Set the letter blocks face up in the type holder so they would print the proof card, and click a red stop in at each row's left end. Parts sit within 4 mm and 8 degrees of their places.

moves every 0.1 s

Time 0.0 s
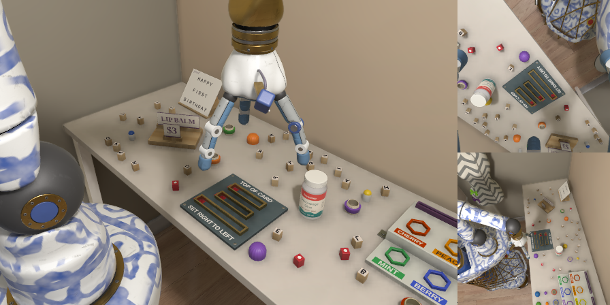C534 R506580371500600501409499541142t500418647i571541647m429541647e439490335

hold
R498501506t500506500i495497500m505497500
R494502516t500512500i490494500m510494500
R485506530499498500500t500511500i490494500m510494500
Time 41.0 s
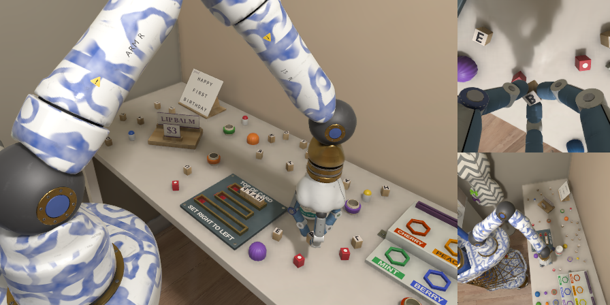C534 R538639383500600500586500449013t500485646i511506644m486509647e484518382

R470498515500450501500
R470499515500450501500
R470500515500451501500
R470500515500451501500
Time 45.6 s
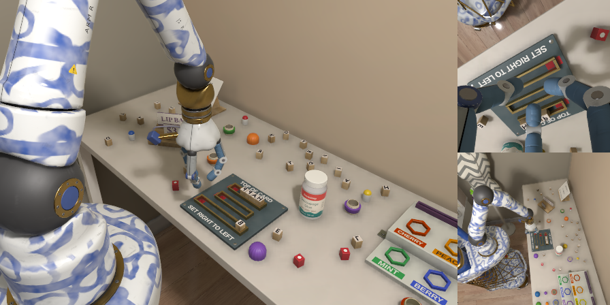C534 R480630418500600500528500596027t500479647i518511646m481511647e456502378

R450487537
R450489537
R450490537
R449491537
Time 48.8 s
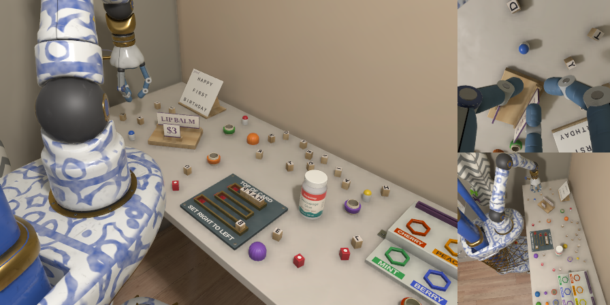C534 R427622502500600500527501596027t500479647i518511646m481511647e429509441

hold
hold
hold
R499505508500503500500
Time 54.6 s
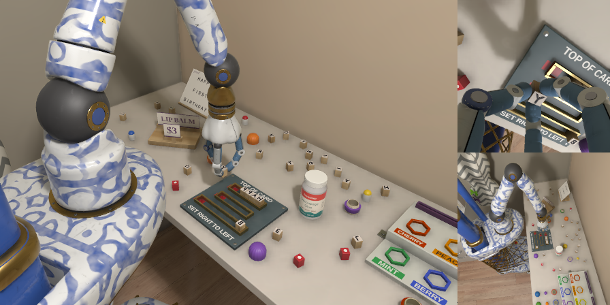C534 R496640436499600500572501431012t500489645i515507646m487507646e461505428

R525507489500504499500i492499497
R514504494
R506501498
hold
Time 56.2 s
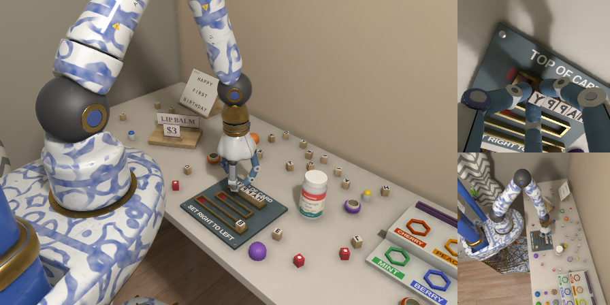C534 R504649433504600497570495429012t500489645i515508646m487507646e471512432

Rt501500500m508499497
Ri494500498m506499498
hold
Rt500501500i495498498m506498498
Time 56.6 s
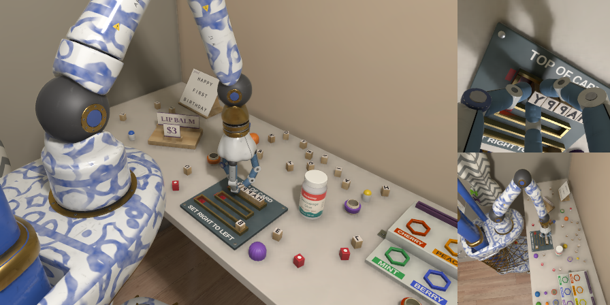C534 R504650433504600497570495429013t500488645i515508646m486507647e471512432

hold
Rt500498500i498499499m503499498
Rt500494501i501502500m499502499
Rt500491501i504503500m496504500
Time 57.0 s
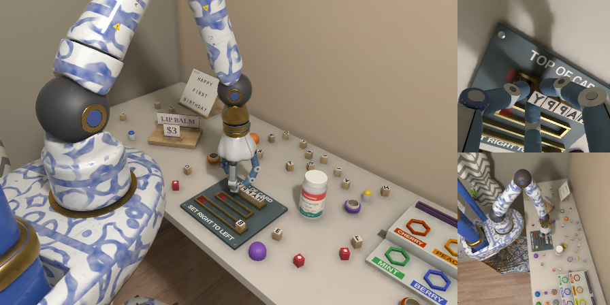C534 R504650433504600497570495429017t500485646i516508646m485507646e471512432

Rt500492501i504503500m496504500
Ri503502500m496503500
Rm498501500
Ri500501500
R500499500
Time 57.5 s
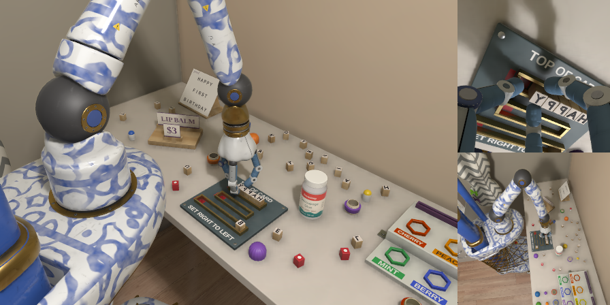C534 R504650433505600497570495429027t500479646i519511646m481511646e471512432

R500491500
R503482501500498501500
R516476508500491501500
R530477516500483500500
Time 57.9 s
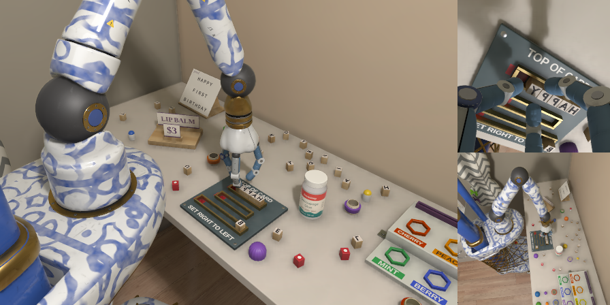C534 R507643435504600498574496433027t500479647i519511646m481511646e467509431

R537483521500471501500
R540490522500462501500
R542495522500458501500
R541498522500458501500
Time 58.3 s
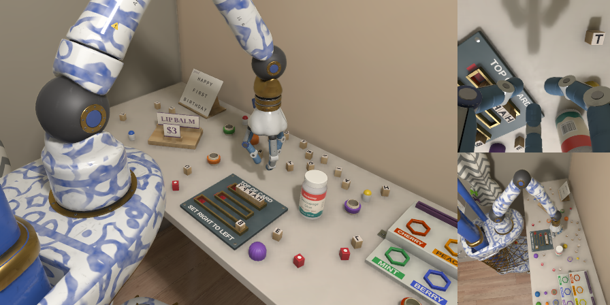C534 R524638444503600499598497479027t500479647i519511646m481511646e473512430

R541499523500458501500
R541500523500458501500e527521500
R540502523500459501500e527524501
R540503522500459501500e529527499
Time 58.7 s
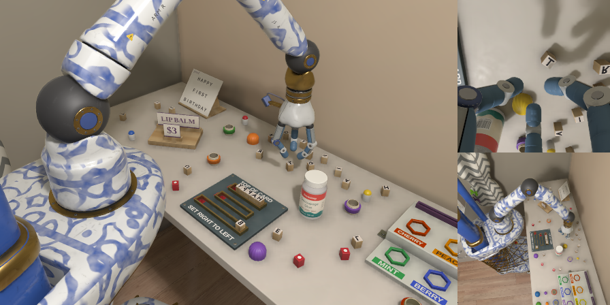C534 R541638454501600500591499541027t500479647i519511646m481511646e485522430

R540505522500459501500e529530499
R539507522501460500500e528534500
R535509520501467500500
R530509516500477500500
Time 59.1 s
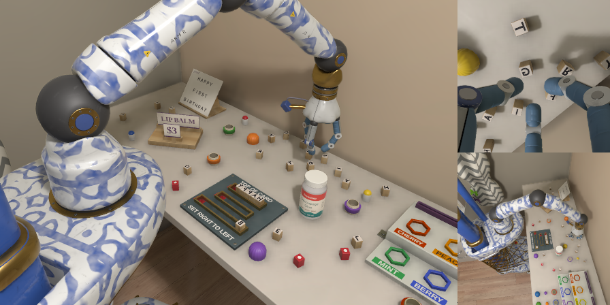C534 R558641463499600500554501584027t500479647i519511646m481511646e497537430

R521508511500488499500
R511507507501495499500
R504503503
R501501501
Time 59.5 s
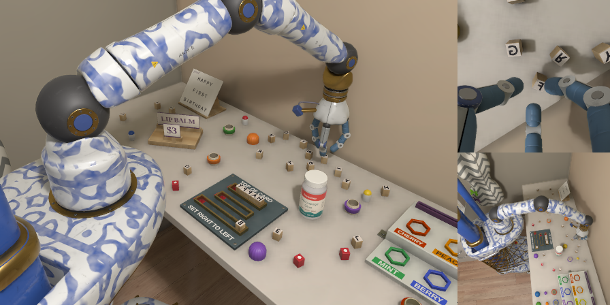C534 R564644466499600500544500590027t500479647i519511646m481511646e501545431

hold
hold
R501501501
R503504503500499500500
R503508503
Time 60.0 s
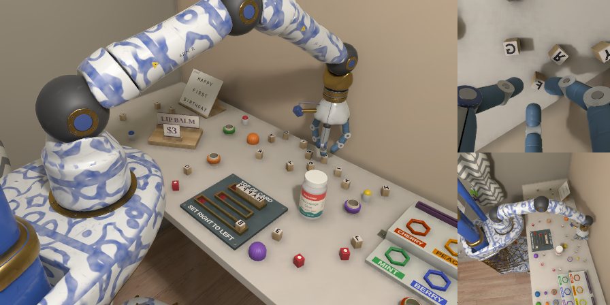C534 R565644467500600500544500590027t500479647i519511646m481511646e502546431

R501511502500499500500
R501513501
R500514500
R500512500
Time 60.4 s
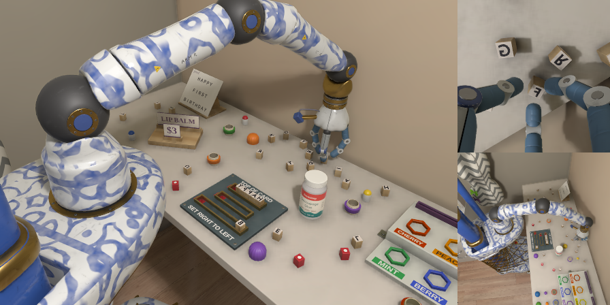C534 R565649468499600500543500590027t500479647i519511646m481511646e503550432

R500507500
R500504500
hold
hold
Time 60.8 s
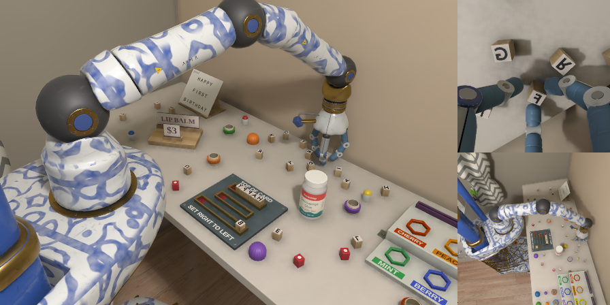C534 R565652468500600500543500590027t500479647i519511646m481511646e503552432

hold
R499499499500499500500t500505500i496497500m504498500
R499498499t500511500i491494500m509495500
Rt500502499i497498499m503499499
Rt500505498i493496497m507496497
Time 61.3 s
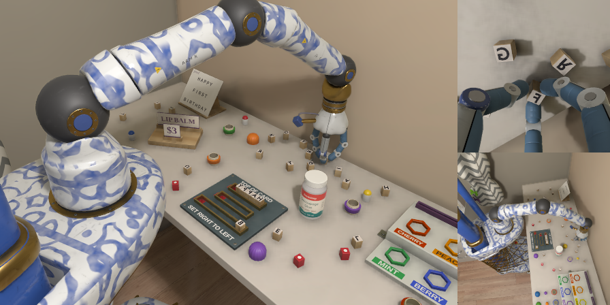C534 R565651467500600500542500591016t500486647i515508647m485508647e503551432

hold
Rt500505498i493497497m508496497
Rt500503499
hold
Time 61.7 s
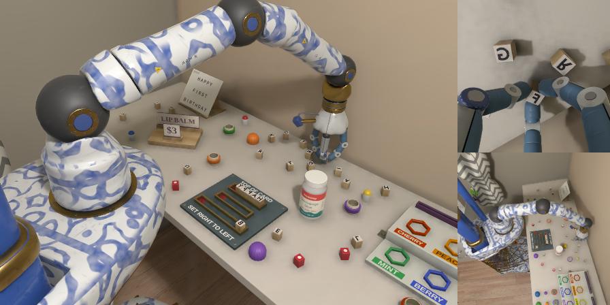C534 R565652467500600500542500591013t500487645i514507646m486506646e503551432

Rm507498497
R500498500i493498497
R500490500
R497480498500501500500
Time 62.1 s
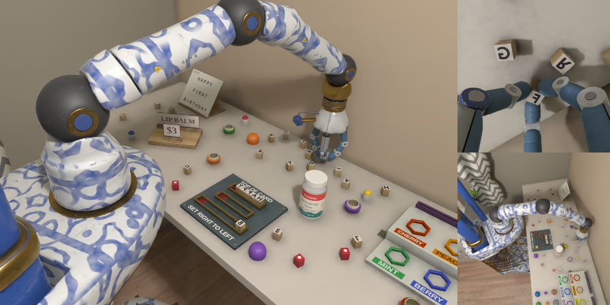C534 R565651467500600500542500591013t500487645i514507646m486506646e503550432

R485474485500509500500
R471474472500520500500
R463478465499531500500
R461483464499539500500
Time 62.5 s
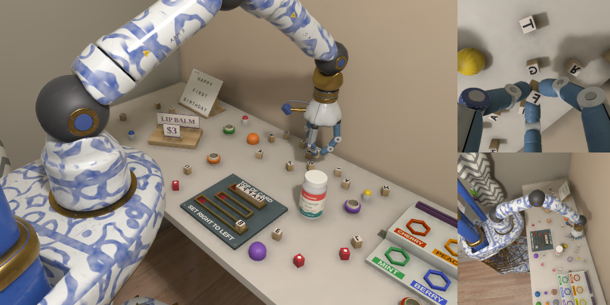C534 R554640458500600500565499576013t500487645i514507646m486506646e495531429

R461488463499542500500
R461490462500543501500
R460492462500543501500
R460494462499543501500
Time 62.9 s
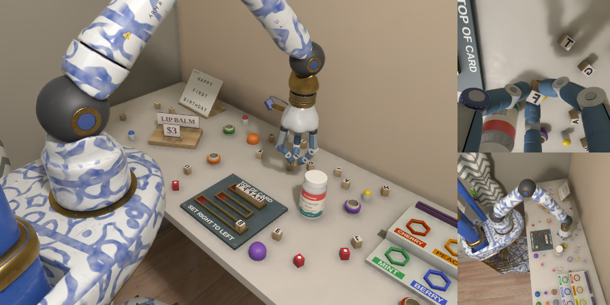C534 R537636442500600501597499523013t500487645i514507646m486506646e483516425

R460497462499543501500
R461499462499543500500
R461503462499543500500
R461507463500542501500
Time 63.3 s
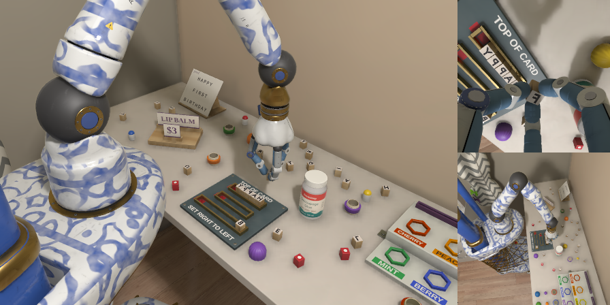C534 R520635425501600500591500460013t500487645i514507646m486506646e473507421

R465513467500534501500m508498497
R472516473499523501500
R482514483499513500500
R490510492
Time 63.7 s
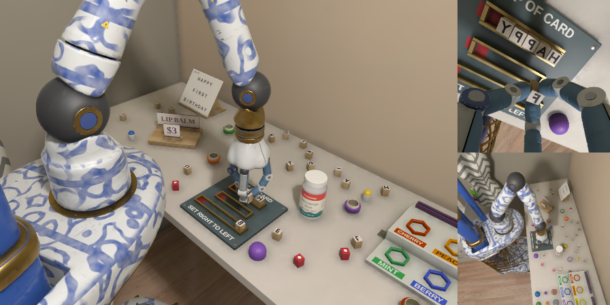C534 R508641414500600500571500429013t500487645i514507646m486507646e474506418

R496506496
R499502499500500501500
hold
hold
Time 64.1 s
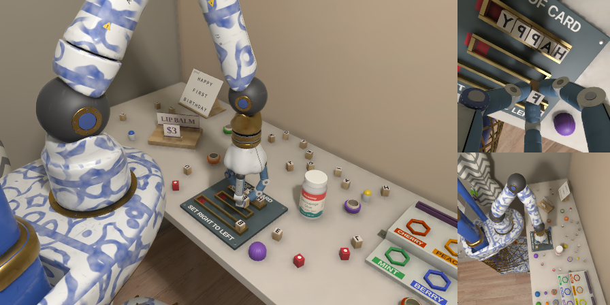C534 R507643413500600500569500428013t500487645i514507646m486507646e475506417

R501505501500502500500
R502510502500504500500
R502512501
R501511499
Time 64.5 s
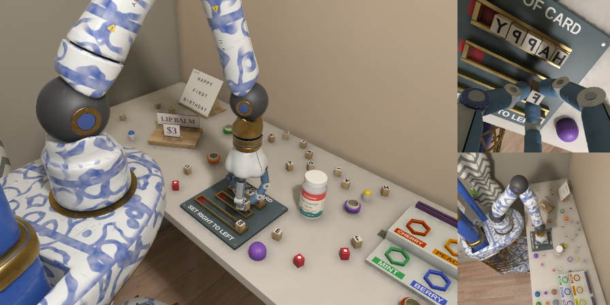C534 R507646414499600500567500425013t500487645i514507646m486507646e478509418

R501509499
R501507499
R501504500
R501502499
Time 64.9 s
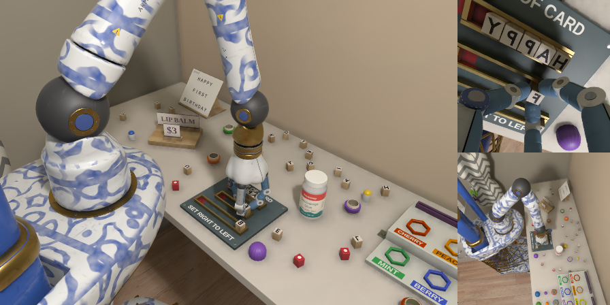C534 R508650413499600500567500425013t500487645i514507646m486507646e482511418

R500501500i493499497m508499496
hold
hold
R500500500m508498497
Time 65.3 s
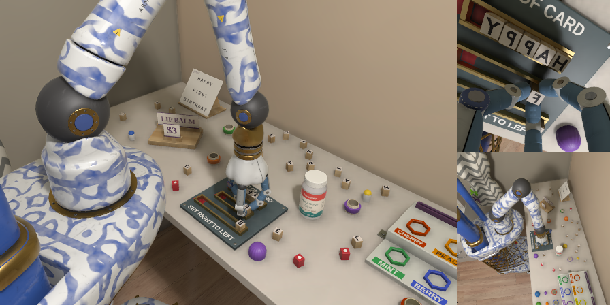C534 R508650413500600500567500425013t500488645i514507646m486507646e482511417

Rt500501500i494499498m506498498
Ri498500499m502499499
Rt500499500i501500500m500500499
Rt500499500i501501500m499501500
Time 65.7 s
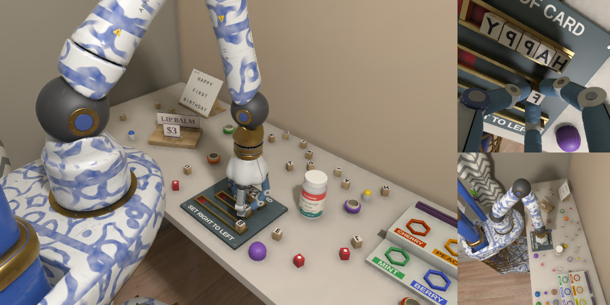C534 R508650413500600500567500425015t500487645i515507646m485507646e482511417

Rt500498500i502501500m499501500
Rt500497500i502501500m498502500
Rt500497500i502502500m497502500
Rt500496500m498501500
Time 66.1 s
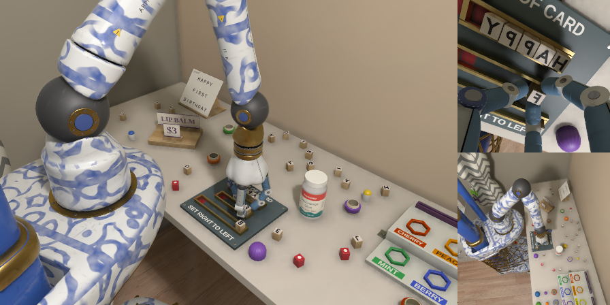C534 R508650413500600500567500425019t500485645i517508646m484508646e482511417

Rt500496500m499501500
Rt500496501i501501500m499501500
R500498500
R500489500m499501501
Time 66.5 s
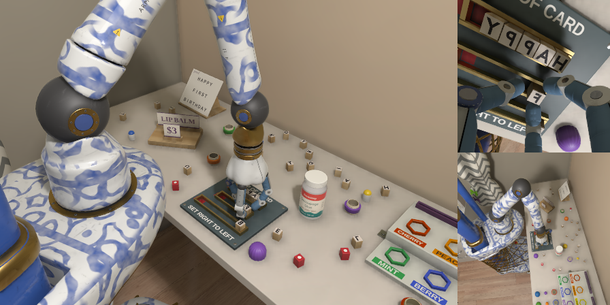C534 R508650413500600500567500425024t500480646i518510646m482510646e482511417

R502480503500499500500
R512476518500495500500t500499500i500501500
R524478536500489500500
R532484546499482500500
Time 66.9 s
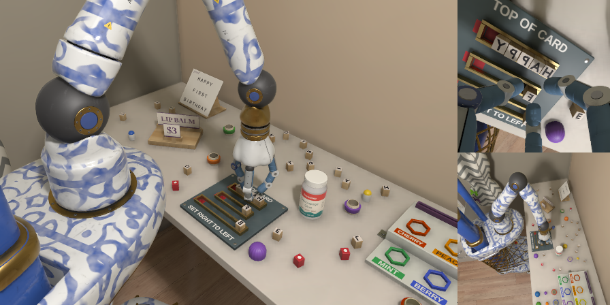C534 R513640421500600501572501431027t500479646i518510646m481510647e473508422

R537491549499476500500
R543496547500474500500
R548498543501473500500
R553500536501473500500
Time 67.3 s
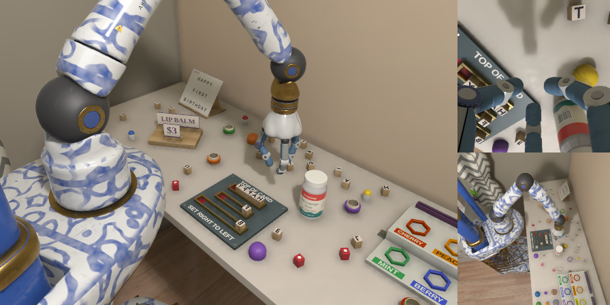C534 R528638439499600499591500458027t500479646i518511646m481510647e478516431

R556503530501474499500
R559506522501474499500
R560508516501474500500
R555510511501479500500
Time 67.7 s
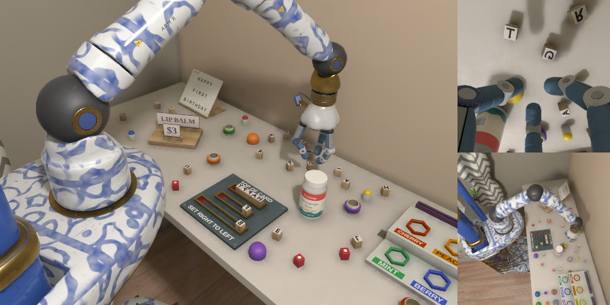C534 R556639452499600499600501501027t500479646i518511646m481510647e493532432

R546511507502485499500
R530510503502492499500
R516507501
R507504500
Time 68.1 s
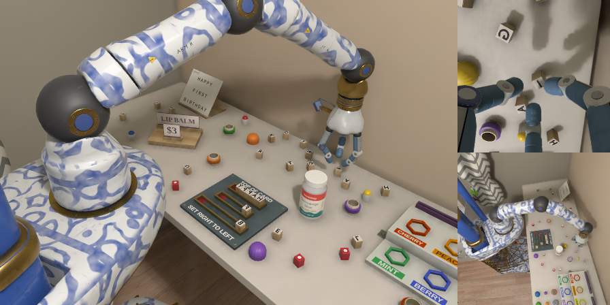C534 R570643454499600499599501516027t500479646i518511646m481510647e502545430

hold
hold
hold
R501502501500499500500t500498500i502501500m498501499
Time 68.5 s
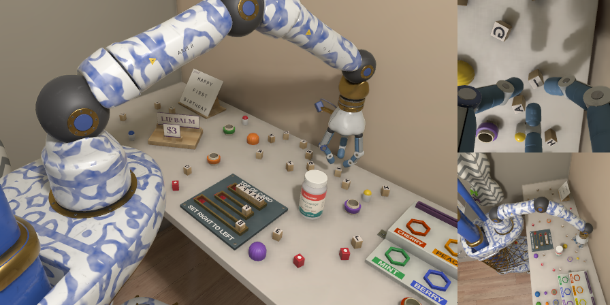C534 R571643454500600500599500515027t500479646i518511646m481510647e502545430

R503504503
R504508503m498501500
R503511502
R501514501500499500500
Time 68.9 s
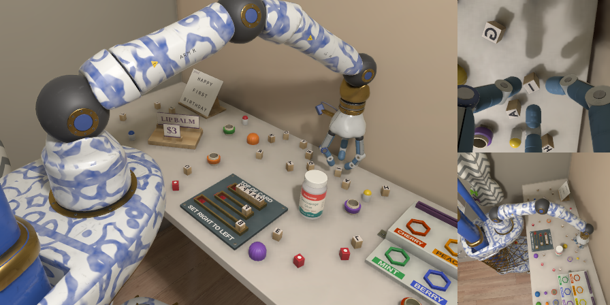C534 R572647455499600500599501516031t500477646i520512646m479512646e504549431

R500514500
R500512500
R500508500
hold
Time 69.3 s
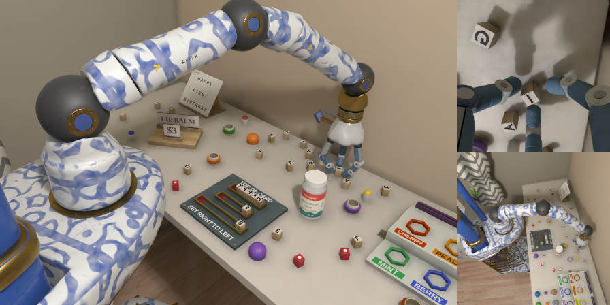C534 R572652455499600500599501517031t500477646i520512646m479512647e505553431

hold
hold
Rt500505500i496498500m505497500
Rt500510500i491495500m510495500
Rt500511500i490494500m511494500
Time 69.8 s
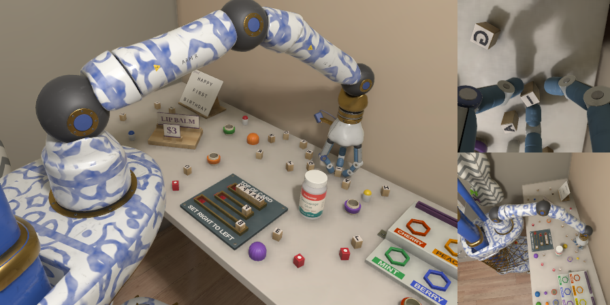C534 R572652455499600500599501517027t500479646i519511646m481511647e505553431

Rt500501500i498499500m502499499
Rt500502498i497498497m505496496
Rt500503497i497498497m506494495
R500494500t500507497i495497497
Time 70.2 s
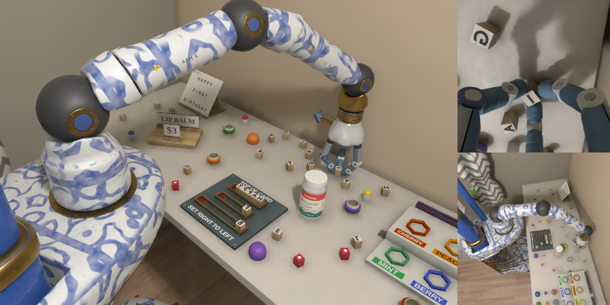C534 R572652455499600500599501517014t500483646i511507644m487509646e505553431

R500484500m505495498
R490476494500497500500i498499499
R470473483500490500500m505494497
R455474474500483500500t500505499i499499500
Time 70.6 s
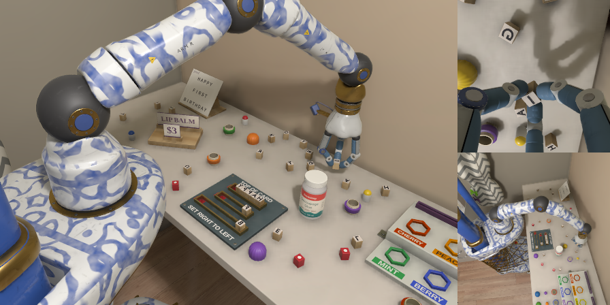C534 R567643452500600500597500524013t500484646i510506644m487509646e500540430

R447479470500476500500t500505498i498498499m505493497
R444485470499471501500
R443488469499470501500
R444491468499470502500
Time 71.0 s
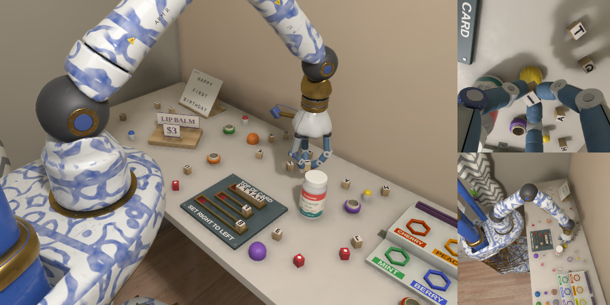C534 R543636439501600500581499559013t500484646i510506644m487509646e488517421

R443494468499470502500
R443499469500470501500
R443504469500470501500
R448509471499474502500
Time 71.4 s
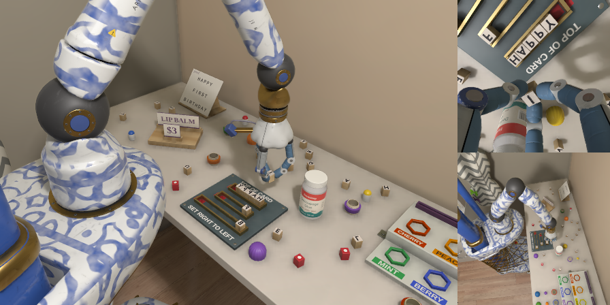C534 R519636425501600501547499588013t500484646i510506644m487509646e478505409

R456515476499480501500
R468516483500487501500m504493497
R482513490
R492508495t500505498i499499500m503493498
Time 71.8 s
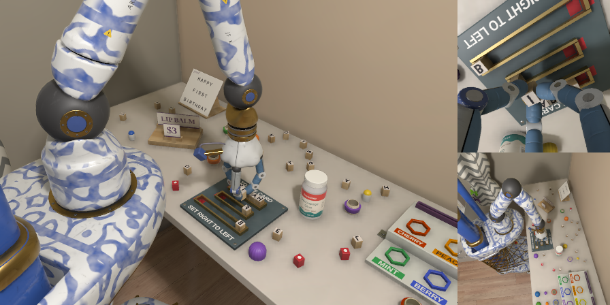C534 R504642417500600500528500596013t500484646i510506644m486508646e478504406

Rt500504498i501500500m503495498
Rm503495498
R500500500
Ri499500500
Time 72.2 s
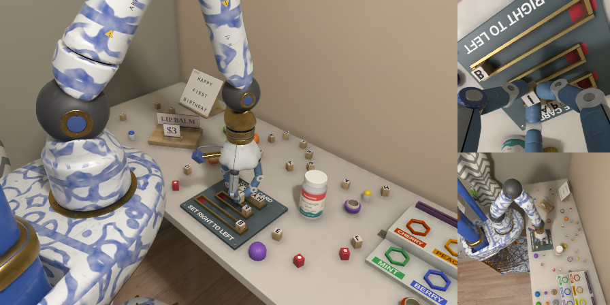C534 R504643417500600500529500596014t500484646i511506644m486508647e478504406

R500503500500499500500
R500508500500498500500t500505498
R501512499500498500500m504494497
R502512498
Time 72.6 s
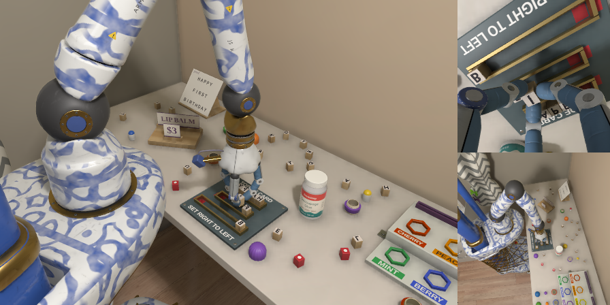C534 R504646416500600500527500596014t500484646i510506644m486508647e481507407

R502510498
R501507499i499499499m505494497
R500505500
R501503500
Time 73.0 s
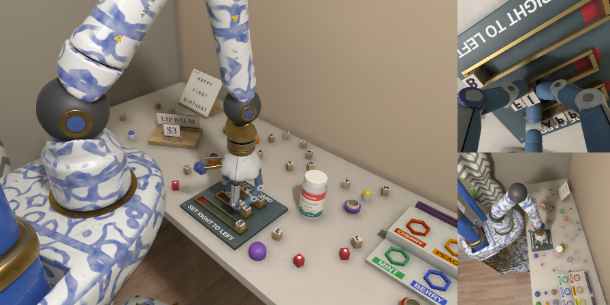C534 R504650416500600500526500596013t500484646i510506644m486508647e485509408

R501502500
hold
Ri498499500
Rt500506498
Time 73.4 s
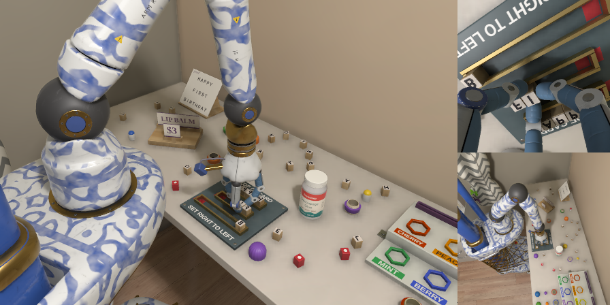C534 R505650416500600500526500596013t500484646i510506644m486508647e485510408

Ri498499499
Rt500503499i499500500m503497499
Rt500500499i500500499m501500500
Rt500499500i501501500m499500500
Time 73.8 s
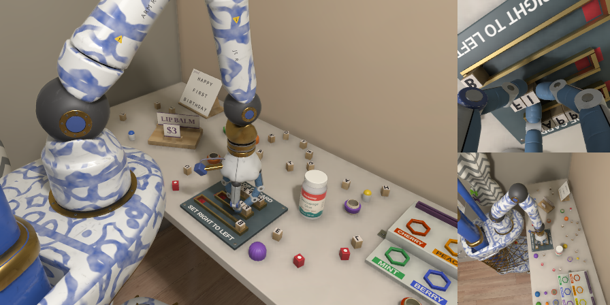C534 R505650416500600500526500596014t500483646i510506644m486508647e485509408

Rt500498500i502501500m498501500
Rt500498500i503501500m497501500
Rt500497500i503502500m497502500
Rm496502500
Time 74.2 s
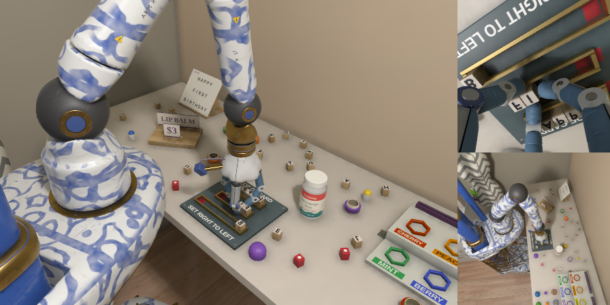C534 R505650416500600500526500596020t500480647i513507644m484509646e485510408

Ri502501500
Ri502501500m497502500
Ri503502501m499501500
R500495500i504502502
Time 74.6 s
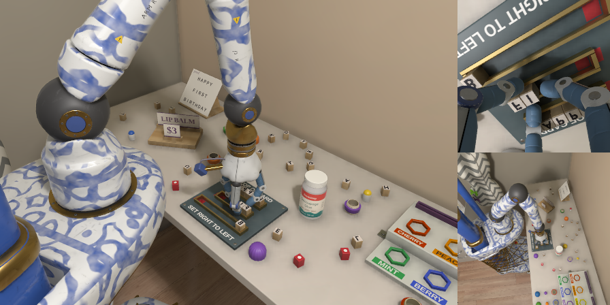C534 R505650416500600500526500596024t500479647i515509645m481511646e485510408

R500487500m501500500
R506480506500502500500i502501501
R517476518500507500500
R527478530499515500500i501501501
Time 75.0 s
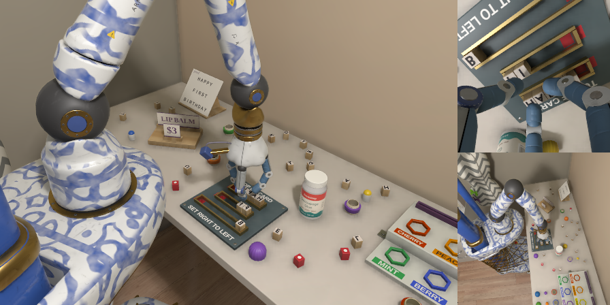C534 R509641421500600500534500594026t500479647i518510646m482511646e479505407

R533485538499524500500
R535493541500530500500
R536496542500533500500t500499500e505517532
R537498542500533499500e506520534
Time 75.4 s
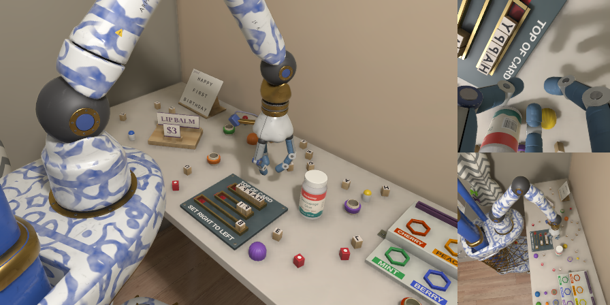C534 R525638439499600499571501570027t500479647i519511647m482511646e479510419

R536500542500532499500e507523532
R536501541501533499500
R537503541501533499500
R536505541500532499500
